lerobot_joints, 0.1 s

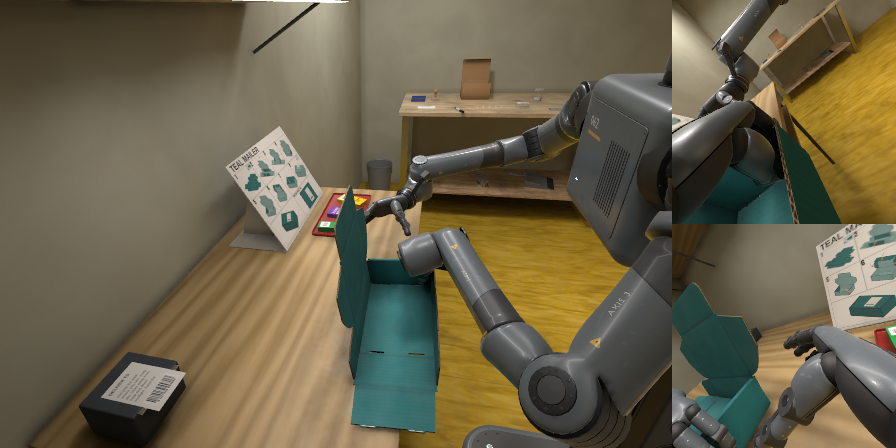R joints 0 59 -16 100 134 -38 -14, 514 -210 981, -6 92 -38, 99 11 11, 96, tips 17 -19 119, 30 111 121, 6 113 122, -18 111 119. L joints 29 33 -60 113 61 -47 -26, 403 -100 922, 1 -25 -97, -2 97 -25, 8, tips 16 -35 123, 25 -60 124, 6 -60 124, -14 -60 121. Torso joints 767. Base. Camera 417 685 1506, 22 -85 -49, -97 -22 -4
{"right_j1.pos": 0.5, "right_j2.pos": 58.7, "right_j3.pos": -16.2, "right_j4.pos": 100.0, "right_j5.pos": 133.7, "right_j6.pos": -38.2, "right_j7.pos": -14.1, "right_grip.pos": 100, "right_thumb_x.pos": 16.7, "right_thumb_y.pos": -18.6, "right_thumb_z.pos": 118.8, "right_index_x.pos": 29.6, "right_index_y.pos": 110.8, "right_index_z.pos": 121.1, "right_middle_x.pos": 5.6, "right_middle_y.pos": 112.8, "right_middle_z.pos": 121.7, "right_ring_x.pos": -18.4, "right_ring_y.pos": 111.3, "right_ring_z.pos": 118.6, "left_j1.pos": 28.5, "left_j2.pos": 33.4, "left_j3.pos": -59.6, "left_j4.pos": 113.4, "left_j5.pos": 60.9, "left_j6.pos": -46.6, "left_j7.pos": -25.7, "left_grip.pos": 8, "left_thumb_x.pos": 16.4, "left_thumb_y.pos": -35.5, "left_thumb_z.pos": 123.1, "left_index_x.pos": 24.7, "left_index_y.pos": -60.2, "left_index_z.pos": 124.3, "left_middle_x.pos": 5.6, "left_middle_y.pos": -59.9, "left_middle_z.pos": 124.5, "left_ring_x.pos": -13.7, "left_ring_y.pos": -60.1, "left_ring_z.pos": 121.2, "t1.pos": 766.6, "forward.pos": 0.0, "left.pos": 0.0, "turn_left.pos": 0.0}

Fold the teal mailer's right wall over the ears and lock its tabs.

{"right_j1.pos": -0.4, "right_j2.pos": 62.6, "right_j3.pos": -16.1, "right_j4.pos": 103.7, "right_j5.pos": 130.7, "right_j6.pos": -39.1, "right_j7.pos": -17.5, "right_grip.pos": 100, "right_thumb_x.pos": 16.7, "right_thumb_y.pos": -12.7, "right_thumb_z.pos": 122.0, "right_index_x.pos": 28.6, "right_index_y.pos": 105.2, "right_index_z.pos": 124.1, "right_middle_x.pos": 5.6, "right_middle_y.pos": 107.2, "right_middle_z.pos": 124.7, "right_ring_x.pos": -17.9, "right_ring_y.pos": 106.3, "right_ring_z.pos": 121.2, "left_j1.pos": 29.8, "left_j2.pos": 34.8, "left_j3.pos": -57.4, "left_j4.pos": 118.5, "left_j5.pos": 60.2, "left_j6.pos": -49.7, "left_j7.pos": -20.9, "left_grip.pos": 15, "left_thumb_x.pos": 16.4, "left_thumb_y.pos": -31.4, "left_thumb_z.pos": 123.1, "left_index_x.pos": 24.7, "left_index_y.pos": -63.2, "left_index_z.pos": 124.3, "left_middle_x.pos": 5.6, "left_middle_y.pos": -63.4, "left_middle_z.pos": 124.5, "left_ring_x.pos": -13.7, "left_ring_y.pos": -63.6, "left_ring_z.pos": 121.2, "t1.pos": 766.1, "forward.pos": -0.1, "left.pos": 0.0, "turn_left.pos": 0.0}
